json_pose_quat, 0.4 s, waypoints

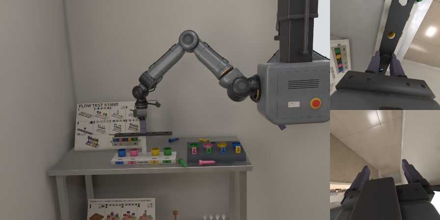R 214 -22 145, -11 -57 -81, 98 -18 0, 94. L 197 725 162, 0 0 -100, -100 -1 0, 30. Camera -1440 618 606, 98 -1 -20, -2 -100 -5
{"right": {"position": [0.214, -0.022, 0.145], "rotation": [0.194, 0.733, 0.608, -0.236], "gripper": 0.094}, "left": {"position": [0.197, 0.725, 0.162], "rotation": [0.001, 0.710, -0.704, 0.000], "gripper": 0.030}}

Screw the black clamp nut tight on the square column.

{"right": {"position": [0.214, -0.022, 0.146]}, "left": {"position": [0.197, 0.725, 0.161], "rotation": [0.000, 0.713, -0.701, 0.000], "gripper": 0.045}}
